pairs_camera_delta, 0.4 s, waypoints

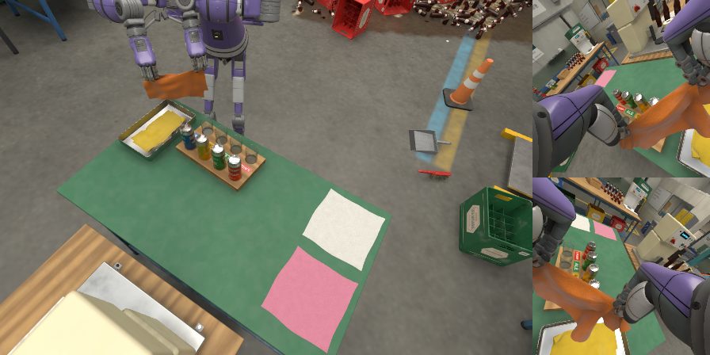R -413 -373 1047, -6 53 85, 34 81 -48, 0, tips 13 36 123, 21 44 123, 4 46 125, -13 47 122. L -268 -417 1084, -6 53 84, -34 -81 48, 0, tips 17 -36 123, 17 -48 125, 5 -41 123, -13 -47 122. Base. Camera 1035, 6 -53 -85

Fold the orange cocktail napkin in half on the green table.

R: position x=+0 y=-1 z=+1 thumb thumb_x=+4 thumb_y=+17 thumb_z=-7 index index_x=-1 index_y=-9 index_z=-5 middle middle_x=+2 middle_y=-5 middle_z=-3 | L: position x=+0 y=-1 z=+0 thumb thumb_x=+0 thumb_y=-16 thumb_z=-6 index index_x=+2 index_y=+14 index_z=-6 middle middle_x=+0 middle_y=+1 middle_z=-1 | base forward=+0 left=+4 turn_left=-0.3
